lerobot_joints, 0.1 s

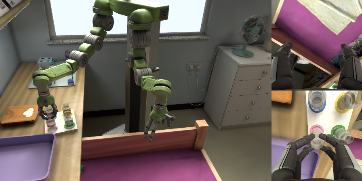R joints -24 49 9 40 139 120 -2, 630 43 128, 1 0 -100, -96 28 -1, 9, tips 19 -12 146, 18 13 146, -18 14 146, -18 -14 146. L joints 65 -18 85 49 115 154 -123, 253 569 194, 0 0 -100, 99 13 0, 126, tips 18 74 147, 18 -74 147, -18 -74 147, -18 74 147. Torso joints 717. Base. Camera 889 1141 977, -54 -64 -54, -78 63 3
{"right_j1.pos": -23.6, "right_j2.pos": 49.4, "right_j3.pos": 8.5, "right_j4.pos": 40.0, "right_j5.pos": 138.7, "right_j6.pos": 120.5, "right_j7.pos": -1.6, "right_grip.pos": 7, "right_thumb_x.pos": 18.9, "right_thumb_y.pos": -11.5, "right_thumb_z.pos": 146.0, "right_index_x.pos": 18.4, "right_index_y.pos": 13.4, "right_index_z.pos": 145.9, "right_middle_x.pos": -18.4, "right_middle_y.pos": 14.4, "right_middle_z.pos": 145.9, "right_ring_x.pos": -18.4, "right_ring_y.pos": -13.7, "right_ring_z.pos": 146.2, "left_j1.pos": 65.2, "left_j2.pos": -18.3, "left_j3.pos": 84.8, "left_j4.pos": 48.7, "left_j5.pos": 115.1, "left_j6.pos": 153.6, "left_j7.pos": -122.7, "left_grip.pos": 100, "left_thumb_x.pos": 18.4, "left_thumb_y.pos": 74.0, "left_thumb_z.pos": 146.6, "left_index_x.pos": 18.4, "left_index_y.pos": -74.1, "left_index_z.pos": 146.5, "left_middle_x.pos": -18.4, "left_middle_y.pos": -74.1, "left_middle_z.pos": 146.5, "left_ring_x.pos": -18.4, "left_ring_y.pos": 74.1, "left_ring_z.pos": 146.5, "t1.pos": 717.3, "forward.pos": 0.0, "left.pos": 0.0, "turn_left.pos": 0.0}

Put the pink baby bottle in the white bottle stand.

{"right_j1.pos": -23.6, "right_j2.pos": 50.2, "right_j3.pos": 6.8, "right_j4.pos": 39.2, "right_j5.pos": 140.2, "right_j6.pos": 117.8, "right_j7.pos": -0.1, "right_grip.pos": 0, "right_thumb_x.pos": 18.0, "right_thumb_y.pos": -2.5, "right_thumb_z.pos": 141.9, "right_index_x.pos": 18.4, "right_index_y.pos": -0.7, "right_index_z.pos": 140.2, "right_middle_x.pos": -18.4, "right_middle_y.pos": -1.0, "right_middle_z.pos": 139.9, "right_ring_x.pos": -18.4, "right_ring_y.pos": 1.7, "right_ring_z.pos": 139.7, "left_j1.pos": 65.2, "left_j2.pos": -18.3, "left_j3.pos": 84.8, "left_j4.pos": 48.7, "left_j5.pos": 115.1, "left_j6.pos": 153.6, "left_j7.pos": -122.7, "left_grip.pos": 100, "left_thumb_x.pos": 18.4, "left_thumb_y.pos": 74.0, "left_thumb_z.pos": 146.6, "left_index_x.pos": 18.4, "left_index_y.pos": -74.1, "left_index_z.pos": 146.5, "left_middle_x.pos": -18.4, "left_middle_y.pos": -74.1, "left_middle_z.pos": 146.5, "left_ring_x.pos": -18.4, "left_ring_y.pos": 74.1, "left_ring_z.pos": 146.5, "t1.pos": 717.2, "forward.pos": 0.1, "left.pos": -0.1, "turn_left.pos": 0.0}
